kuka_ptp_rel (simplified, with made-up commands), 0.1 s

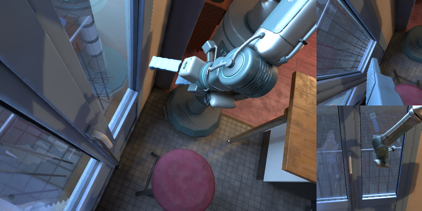R joints -16 29 109 -35 58 4, 520 11 1203, -2 -52 -86, -58 71 -41, 90. Torso joints 410. Camera 792 161 1686, -32 -22 -92, -78 61 13

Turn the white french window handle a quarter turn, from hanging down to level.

PTP_REL {A1 -1.14, A2 1.97, A3 -2.45, A4 -1.97, A5 2.05, A6 -1.03}
